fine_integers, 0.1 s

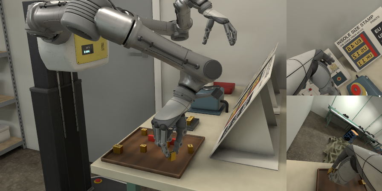R 621 -320 67, 1 0 -100, -48 -88 0, 5, tips 16 34 134, 17 63 135, 7 48 75, -11 43 66. L 592 283 304, 0 0 -100, -100 0 0, 104, tips 9 10 133, 25 -112 135, 6 -113 135, -11 -113 131. Base. Camera 902 -974 435, -46 84 -28, 88 47 -4
62111,-31975,6681,-30428,7710,-94,493,1591,3434,13386,1699,6333,13532,720,4761,7452,-1094,4348,6560,59190,28300,30431,22205,-22182,-18,10370,876,998,13307,2487,-11244,13485,648,-11259,13531,-1133,-11322,13130,0,0,0

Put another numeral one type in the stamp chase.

61085,-29304,7896,-30109,8900,-81,0,1670,4802,12984,1917,5002,13052,720,4761,7152,-1094,4448,6260,59208,28321,30415,22213,-22188,-10,10370,876,998,13307,2487,-11244,13485,648,-11258,13531,-1133,-11322,13130,20,13,1
